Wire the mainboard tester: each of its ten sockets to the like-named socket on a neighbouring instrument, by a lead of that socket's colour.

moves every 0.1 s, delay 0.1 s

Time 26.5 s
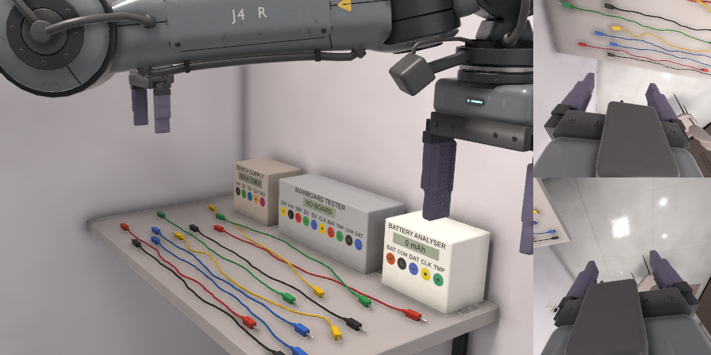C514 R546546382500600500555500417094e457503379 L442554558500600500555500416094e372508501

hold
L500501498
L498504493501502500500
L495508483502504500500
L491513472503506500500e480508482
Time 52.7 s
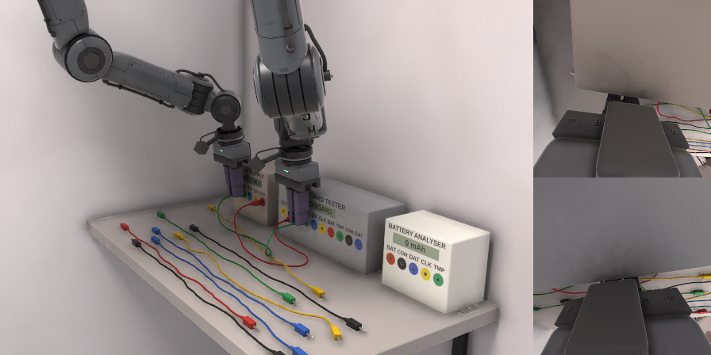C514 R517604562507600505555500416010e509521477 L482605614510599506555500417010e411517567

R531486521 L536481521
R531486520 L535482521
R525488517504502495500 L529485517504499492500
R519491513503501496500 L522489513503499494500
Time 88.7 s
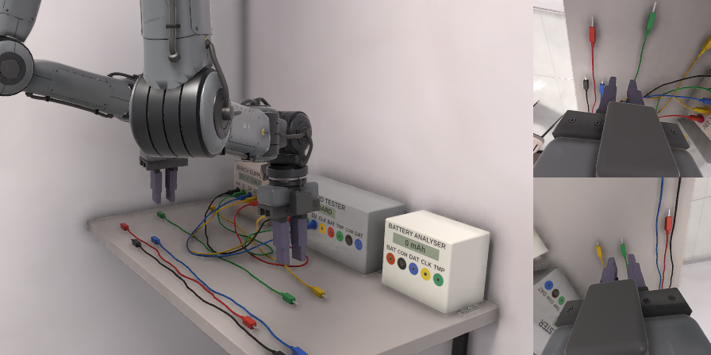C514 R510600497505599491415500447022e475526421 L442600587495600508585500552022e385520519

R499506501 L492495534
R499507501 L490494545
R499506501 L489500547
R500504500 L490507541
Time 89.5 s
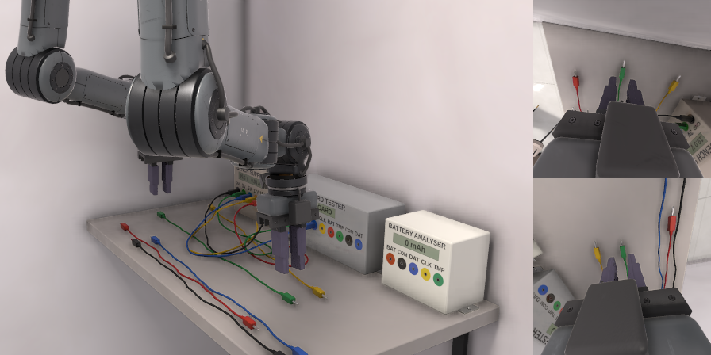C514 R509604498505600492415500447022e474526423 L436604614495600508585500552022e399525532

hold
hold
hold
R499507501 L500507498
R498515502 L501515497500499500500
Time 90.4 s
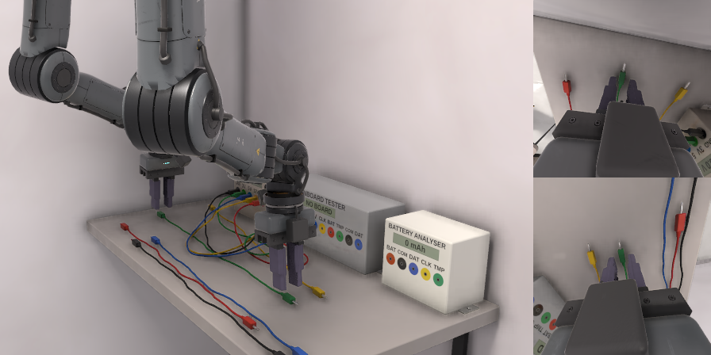C514 R508615499505599491415500447022e472526428 L437615613495600508584500554022e399525535

R500508499 L500508500
R501506500500499500478 L500505501501500500478
L500503501
R500501500
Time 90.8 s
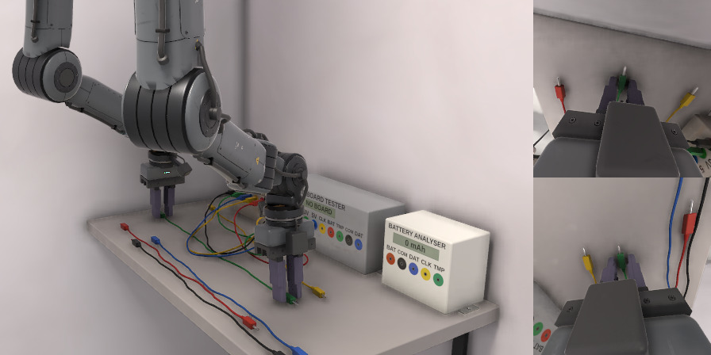C514 R509618498505599491416500446022e472526429 L436618613494599509584500554022e400525536

L500500500
hold
hold
R500498500 L500499500
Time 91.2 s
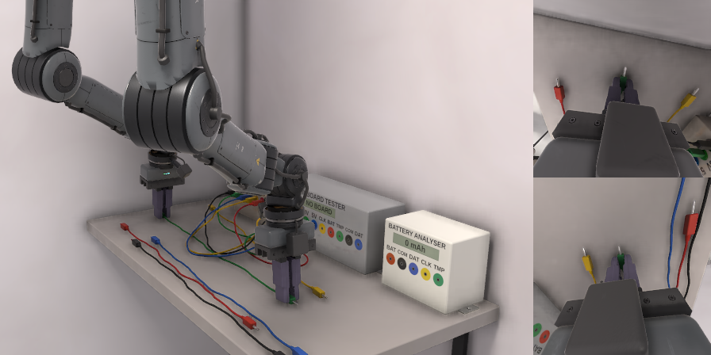C514 R509618498505599491416500446010e472526429 L436618613495599509584500554010e400525536

R499493502 L502491497e496499497
R497486503 L505481493e494499491
R496473506 L509468486e493499482
R499463507500499500500 L515457479e493499477
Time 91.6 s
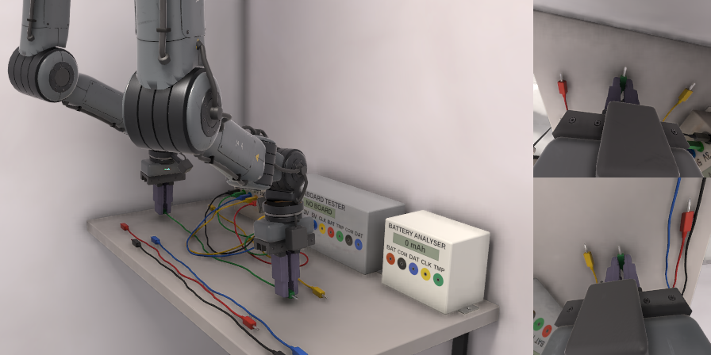C514 R508613499505599491416500446010e472526427 L438612611494599509584500554010e397524532

R511461501500494500500 L524454471e491497479
R523466494500487500500 L532459464499501500500e489496486
R530479489500479500500 L541472458499507500500
R530493486500473500500 L546484456500515500500
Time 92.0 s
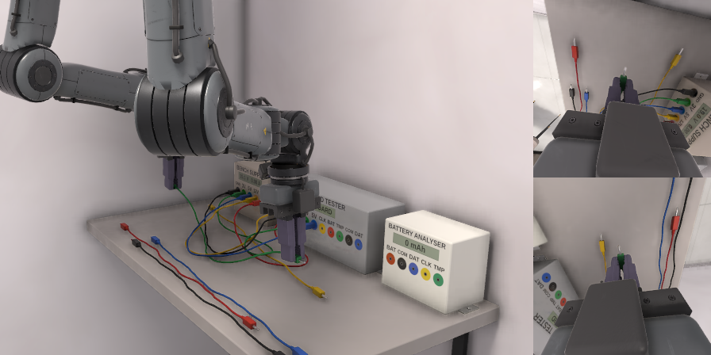C514 R514597499507600493425500434010e477525421 L450593597495599509585500552010e392523526

R529499485500471500500 L549494455500524500500
R530500485500471500500 L550499454499530500500
R531500486500470500500 L552500454499532500500
R530500486500470500500 L551500454499532500500
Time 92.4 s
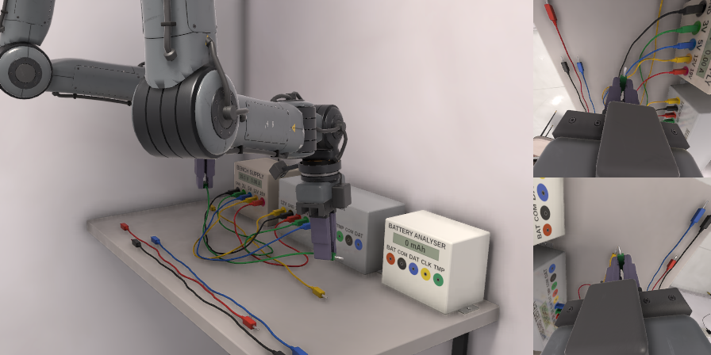C514 R528597492509600496461500408010e477525418 L471590576498599510599500516010e391523535

R529500485500471500500 L551501454499533500500
R530500485500471500500 L551501454499533500500
R531501486500471500500 L551500454499532499500
R531501487500471500500 L551500455499532499500
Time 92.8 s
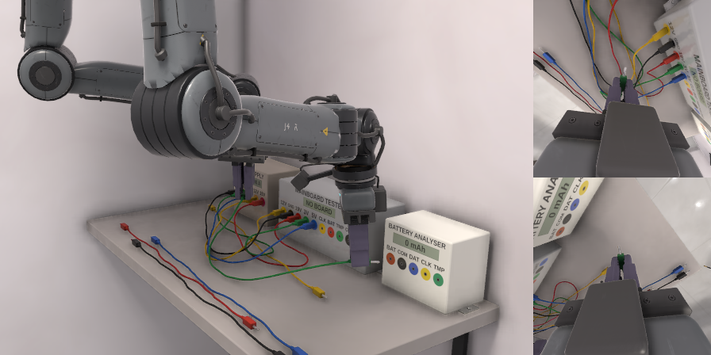C514 R543597485510600501512500401010e478525419 L497590553504599509592500461010e405525542

R530504489500471500500e519499503 L552504456500532500500
R530507493500473499500 L551509460500531500500
R528510497500479500500 L547518472499527499500
R523513502500486501500 L538526485499522500500e546491507
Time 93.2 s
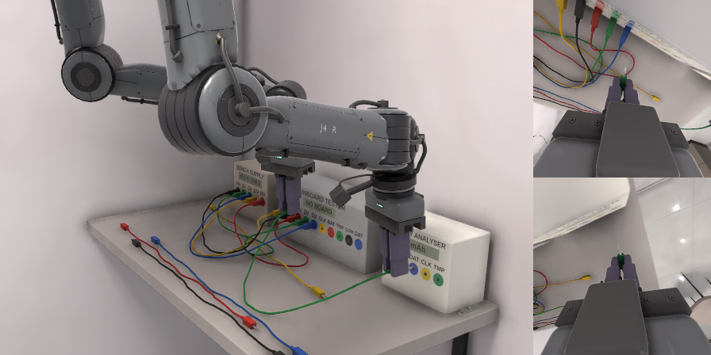C514 R555599481509599505547500412010e488524421 L517593537507599507568500427010e427524543

R517513505500493500500 L526525496500513500500
R512510505 L515520502
R506507502 L506514502499501499500
R503503502 L503508502
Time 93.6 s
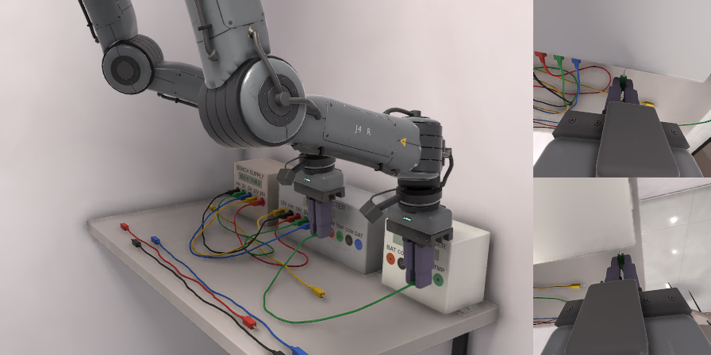C514 R561604483508600505555500416010e495523423 L527604535508600506555500417010e438521545

R501501501 L502503502500500500500
hold
hold
R500500500
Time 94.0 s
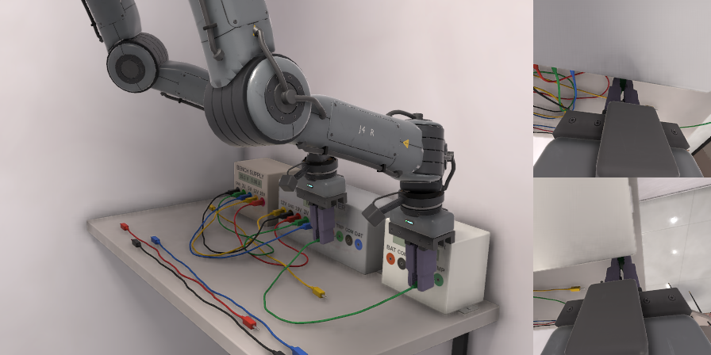C514 R562605483508600505555500416010e496523424 L527605536508599505555500416010e439521545

R501500501
R504500503 L503500502
R507499505 L506500504
R508498505 L508499505
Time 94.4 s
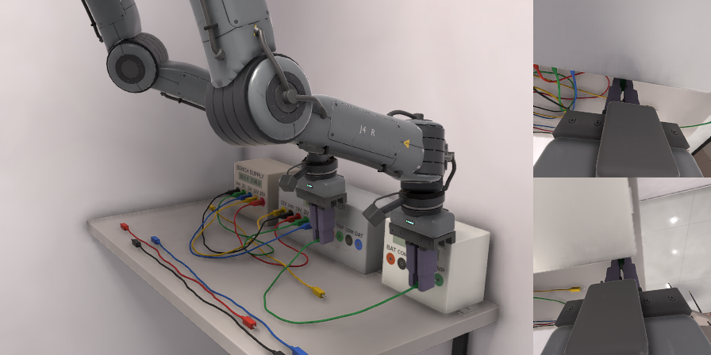C514 R563605484508600505555500416010e497522425 L528605536508599506555500416010e440520546

R507499505501500499500 L507499504
R507498505 L507499504500499499500
R507497505 L507498504
L505497503
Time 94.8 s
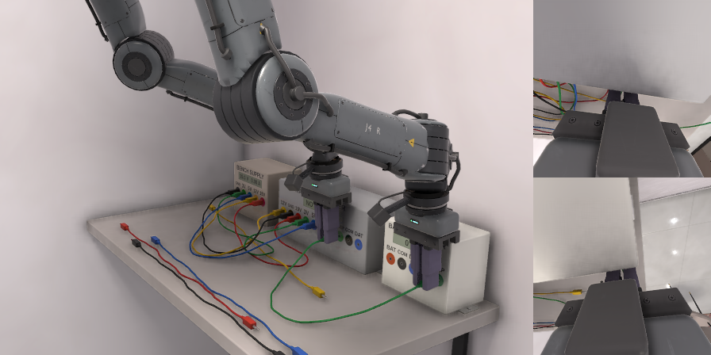C514 R565605485508600505555500416010e499522426 L530605538508600505555500417010e443519545

hold
hold
R515492510502500498500 L514493509501499497500
R524488517504500496500 L523490515502499496500
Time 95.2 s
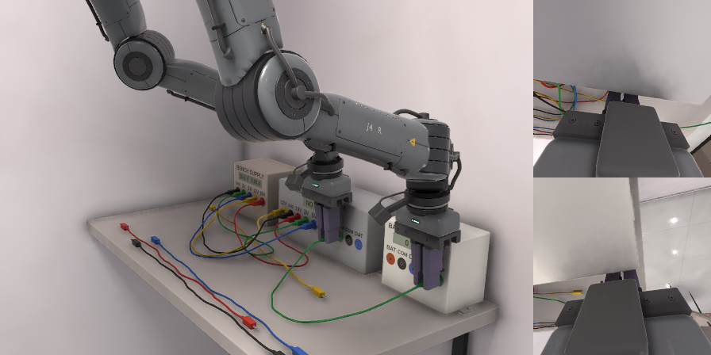C514 R565605486508600505555500416010e500521428 L531605538508600505556499417010e444519546

R528485521504501495500 L528487518502499495500
R530482522505501494500 L530485519502498494500
R531481523 L531484520503498493500
R533480524506501493500 L533483520
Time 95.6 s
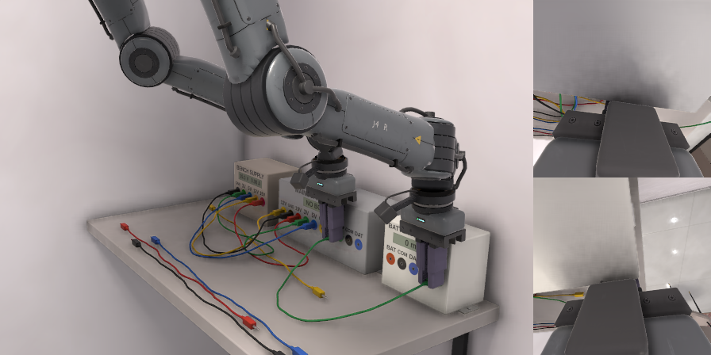C514 R567605487507600505555500416010e504520430 L532605539507600504556499417010e448517546

R533479524 L533482521
R532480524 L532483520
R527483520505501494500 L527486517503498494500
R520487515504501495500 L520489512503499495500
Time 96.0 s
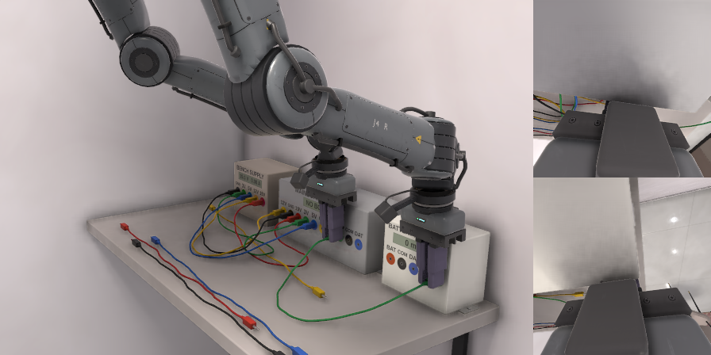C514 R567605487507600504555500416010e504520431 L532605539507600504555499417010e448517546

R513492509503500496500 L513493508502499496500
R506496504502500497500 L506497504502500497500
R501499501501500499500 L501499501502500499500
R498501498 L498501499501500500500
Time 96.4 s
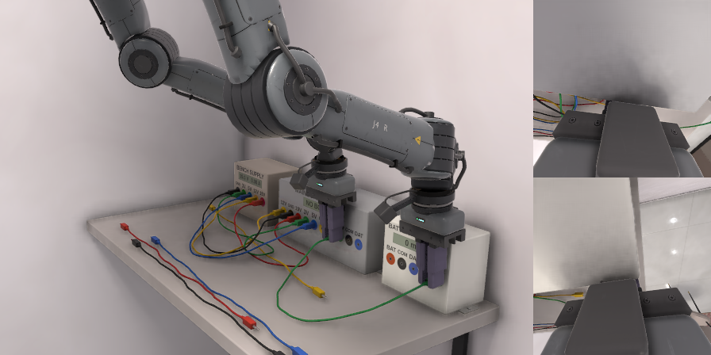C514 R567605487508600505555500416010e501521428 L532605539508600505555500417010e445518545

R497501498 L497502498
L497502498500501500500
R497501498499500501500
hold
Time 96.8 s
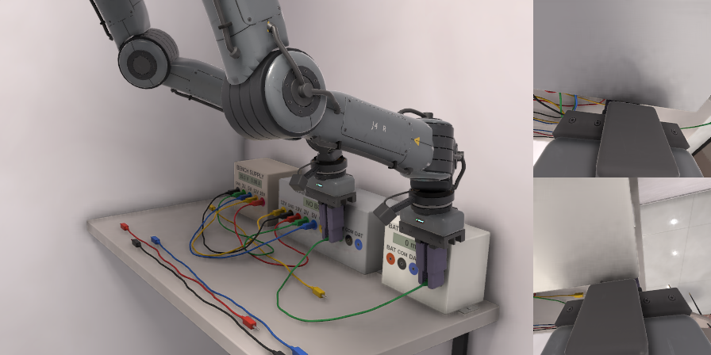C514 R567605487508599505555500416010e500521427 L532605539509599506555500417010e444519546

hold
R498501498500500500510 L498501499499500501510
R500500500500500500508 L500500500500500500508
L500500500500500500500
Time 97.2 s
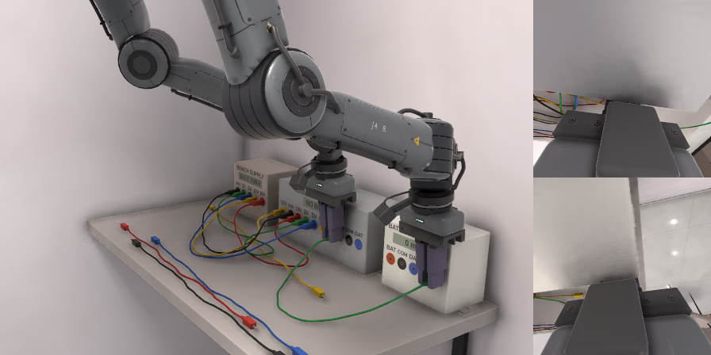C514 R567605487509599506555500416010e500521428 L532605539509599506555500417010e444519546

hold
hold
R499499499 L499499500
R496494498 L495493498
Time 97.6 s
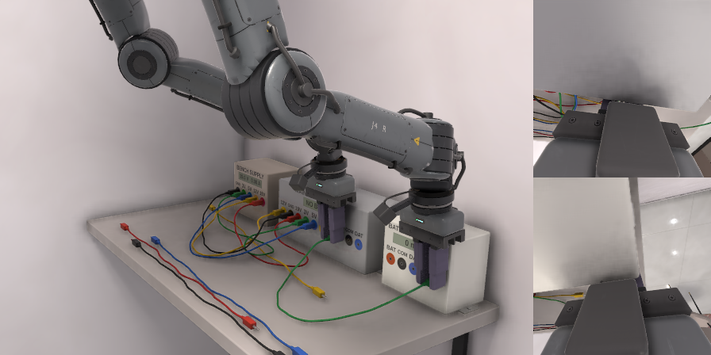C514 R567605487508599505555500416018e500521428 L532605539509599506555500417018e444519545

R491489496500501500504 L488486498500498500504
R484486496500508500500 L475480506500492500500
R479484497500518500500 L465478518500486500500
R476487501500525500500 L460486536500480500500
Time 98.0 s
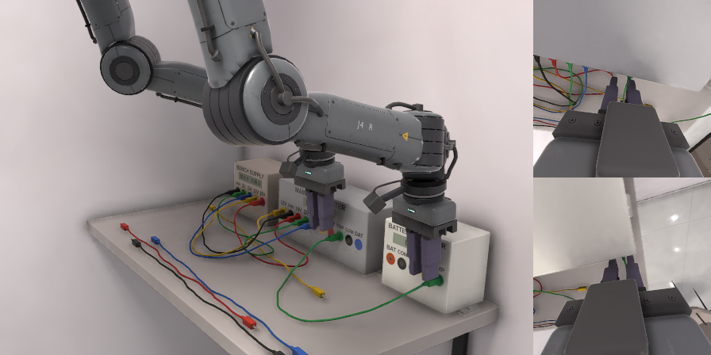C514 R561599485509599504543500410022e492524425 L522597542508599506564500423018e431523545

R476490505500529500500 L460495549500477499500
R476494509500530500500 L461500555500476499500
R476497511500531500500 L462501555500476500500
R477499512500531500500 L462500554500475500500e476500500
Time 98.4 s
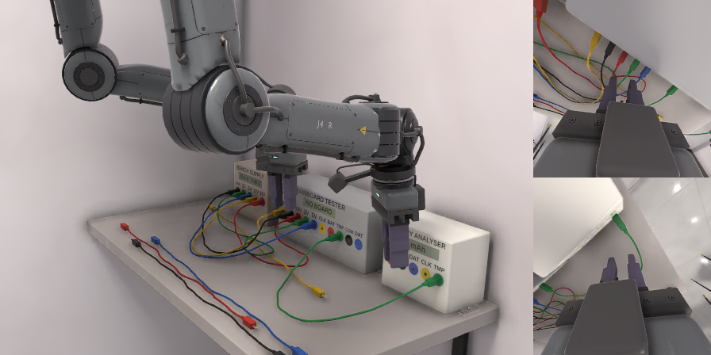C514 R550596488510599500498500400022e483525424 L505596565506599508587499452022e414525545

R477500513500530500500 L462500554500475499500
R477500514500530500500 L462501555500476499500
R477501513500531500500 L462501553500476500500
R478501513500531500500 L463500553500476500500
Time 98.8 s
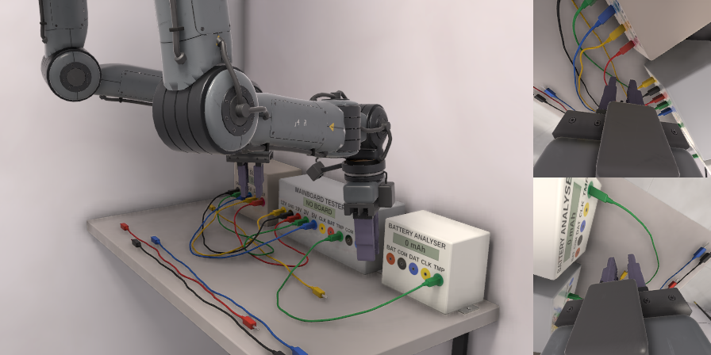C514 R538596495509600495446500416022e481525425 L486596593503599510600497493022e407525543

R478501513500530500500 L462500554500476499500
R478504513500530500500 L462500554501476500500
R478507512500529500500 L463501553501476500500
R481509510500524500500 L471507549500479499500
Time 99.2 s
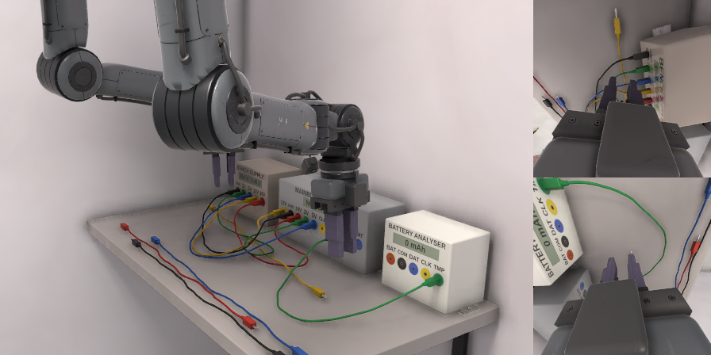C514 R529598500506600492417500444022e480525430 L471596614501599511597496525022e409525544

R485510509500519500500 L480513541500484500500
R489512506500511500500 L490515529501490500500
R491512504 L496514519501495500500
R494509501 L499511509
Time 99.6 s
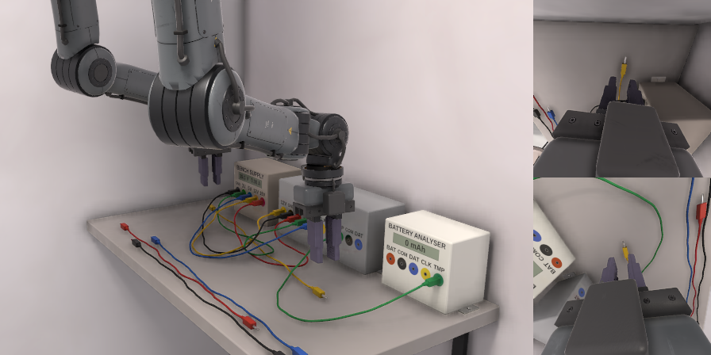C514 R523604503504600491408500460022e478525434 L465603628499599510591496542022e413524552

R498505501 L501506505e500498509
hold
hold
hold
